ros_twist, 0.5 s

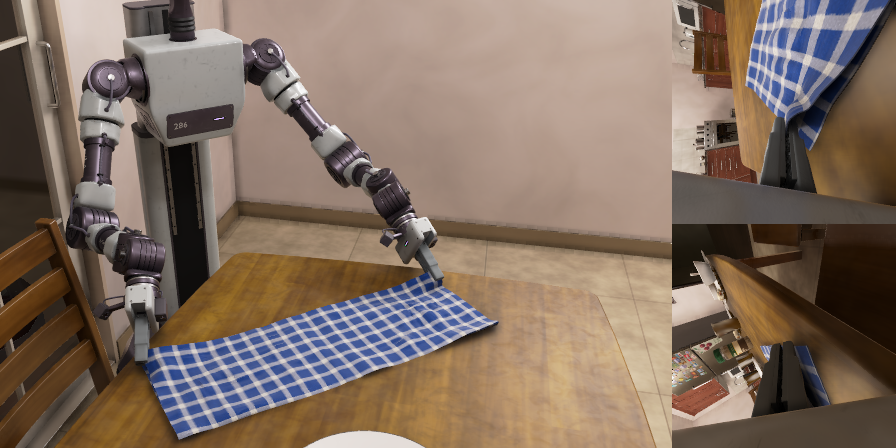R 732 -383 15, 79 -34 -52, -48 20 -86, 2. L 792 257 15, 86 -3 -52, -52 2 -86, 2. Camera 1791 -636 813, -76 48 -44, 53 85 0

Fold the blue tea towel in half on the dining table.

right_twist: {linear: {x: 0.000, y: 0.000, z: 0.013}, angular: {x: 0.00, y: 0.00, z: 0.00}}
right_gripper: {position: 0.014}
left_twist: {linear: {x: 0.002, y: 0.001, z: 0.013}, angular: {x: 0.00, y: 0.00, z: 0.00}}
left_gripper: {position: 0.013}
